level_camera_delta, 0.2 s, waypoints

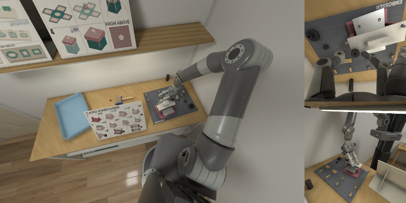R 182 835 497, 0 100 1, -100 0 -7, 37, tips 0 -31 176, 30 124 157, 0 29 178, -30 124 157. Base. Head 20 61. Camera 978, 0 87 49, 100 0 0

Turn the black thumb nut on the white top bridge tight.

R500500499500501500489t500505500i500500500m500490500r500500500 B500500500
